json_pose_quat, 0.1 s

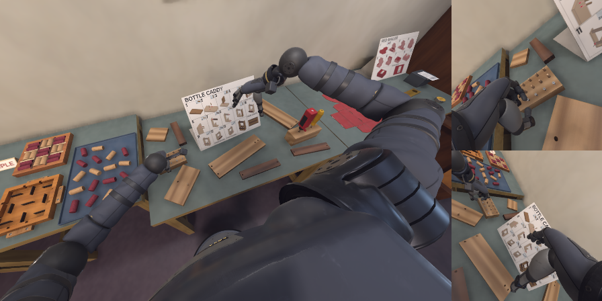R 472 -361 316, 0 0 -100, 88 48 0, 96, tips 15 -12 123, 21 106 124, 4 106 125, -13 107 122, -28 104 102. L 556 21 73, 0 2 -100, -100 2 0, 7, tips 18 -31 107, 18 -63 108, 6 -44 74, -10 -40 66, -21 -39 60. Base. Head -31 56. Camera 112 -37 721, 48 -29 -83, -52 -85 0
{"right": {"position": [0.472, -0.361, 0.316], "rotation": [0.001, -0.511, -0.860, 0.001], "gripper": 0.096, "thumb": [0.015, -0.012, 0.123], "index": [0.021, 0.106, 0.124], "middle": [0.004, 0.106, 0.125], "ring": [-0.013, 0.107, 0.122], "little": [-0.028, 0.104, 0.102]}, "left": {"position": [0.556, 0.021, 0.073], "rotation": [0.005, -0.700, 0.714, 0.008], "gripper": 0.007, "thumb": [0.018, -0.031, 0.107], "index": [0.018, -0.063, 0.108], "middle": [0.006, -0.044, 0.074], "ring": [-0.010, -0.040, 0.066], "little": [-0.021, -0.039, 0.060]}, "base": [0.000, 0.000, 0.000], "head": [-0.549, 0.973]}

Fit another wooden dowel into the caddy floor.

{"right": {"position": [0.471, -0.361, 0.316]}, "left": {"position": [0.602, 0.041, 0.072], "rotation": [0.001, -0.668, 0.744, 0.005], "thumb": [0.017, -0.031, 0.107], "index": [0.018, -0.062, 0.108], "middle": [0.006, -0.044, 0.075], "little": [-0.021, -0.039, 0.059]}}
